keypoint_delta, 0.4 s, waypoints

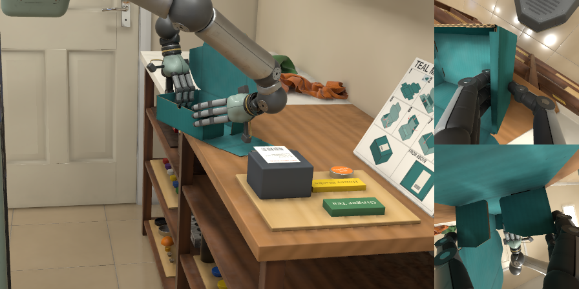R 38 546 1892, -52 43 74, -84 -11 -53, 126, tips 0 -93 133, 23 82 142, 0 85 140, -23 79 144. L -87 565 2071, 19 95 -26, -58 32 75, 6, tips 0 10 141, 23 -14 146, 0 -13 146, -23 -13 146. Base. Camera 1489, 2 32 95, 100 -5 0

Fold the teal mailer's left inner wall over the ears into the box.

R501501499499499500499499500t500501500i500500500m500499500r500500500 L523496471462506549456521556t500495499i500506498m500506498r500505498 B500500500
